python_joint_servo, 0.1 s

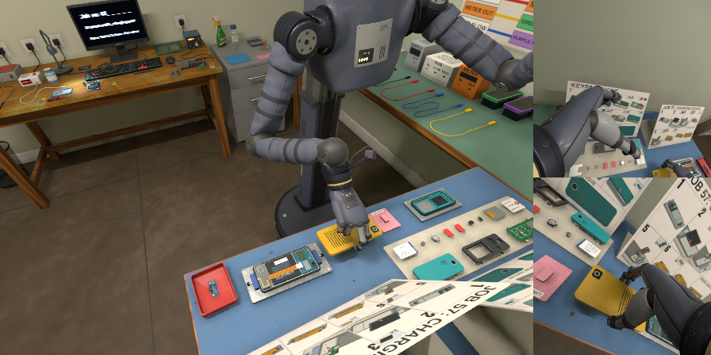R joints 0 25 -5 122 16 -82 19, 468 -271 53, 0 0 -100, 100 -4 0, 71, tips 15 2 124, 24 88 125, 7 89 125, -10 41 56, -22 41 51. L joints 56 28 -24 103 -120 76 -109, 607 80 398, 5 -83 -55, -99 -10 5, 96, tips 15 12 123, 21 -106 124, 4 -106 125, -13 -107 122, -28 -104 102. Torso joints 723. Base. Camera 792 -621 680, -68 26 -69, 41 91 -5
right.servo_j([-0.002, 0.439, -0.080, 2.130, 0.271, -1.427, 0.329])
right.gripper.move(0.071)
right.move_thumb(0.015, 0.002, 0.124)
right.move_index(0.024, 0.088, 0.125)
right.move_middle(0.007, 0.089, 0.125)
right.move_ring(-0.010, 0.041, 0.056)
right.move_little(-0.022, 0.041, 0.051)
left.servo_j([0.981, 0.495, -0.421, 1.803, -2.086, 1.335, -1.907])
left.gripper.move(0.096)
left.move_thumb(0.015, 0.012, 0.123)
left.move_index(0.021, -0.106, 0.124)
left.move_middle(0.004, -0.106, 0.125)
left.move_ring(-0.013, -0.107, 0.122)
left.move_little(-0.028, -0.104, 0.102)
torso.move(0.723)
base.move(0.000, 0.000, 0.000)

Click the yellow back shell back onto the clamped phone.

right.servo_j([-0.022, 0.512, 0.020, 2.100, 0.389, -1.394, 0.274])
right.gripper.move(0.056)
right.move_thumb(0.016, 0.019, 0.124)
right.move_index(0.023, 0.079, 0.125)
right.move_middle(0.006, 0.081, 0.124)
right.move_ring(-0.010, 0.043, 0.056)
right.move_little(-0.021, 0.042, 0.051)
